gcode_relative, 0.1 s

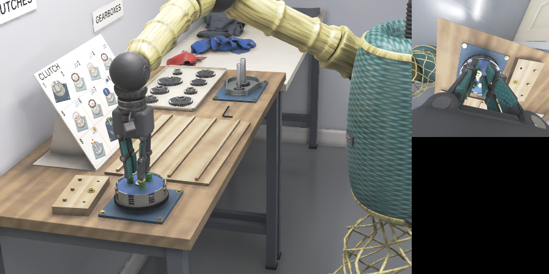R 761 208 119, 0 0 -100, 93 -38 0, 18. Base. Camera 714 1639 793, -7 -92 -39, -100 9 -3

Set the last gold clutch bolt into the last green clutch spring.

G91 G1 X9.2 Y-10.4 Z2.5 A0.0 B0.0 C2.4 S20.0
